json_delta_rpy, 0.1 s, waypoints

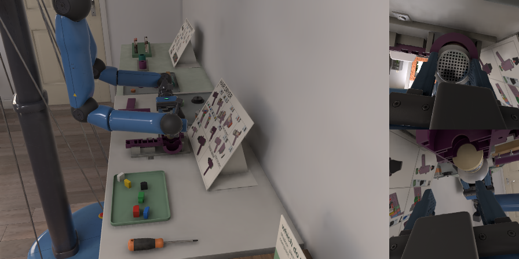R 410 -207 118, 35 79 -50, -91 40 1, 65. L 416 -76 68, -17 -81 -56, 98 -21 0, 50. Base. Camera 25 -1393 802, 32 81 -49, 93 -36 1

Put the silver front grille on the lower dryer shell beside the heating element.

{"right": {"position": {"x": -0.2, "y": 0.1, "z": 0.3}, "rotation": {"roll": 0.0, "pitch": 0.0, "yaw": 0.3}}, "left": {"position": {"x": 0.2, "y": 0.0, "z": -5.1}, "rotation": {"roll": -0.5, "pitch": -0.4, "yaw": 0.3}, "grip": 0.44}, "base": {"forward": 0.4, "left": -0.4, "turn_left": 0.0}}
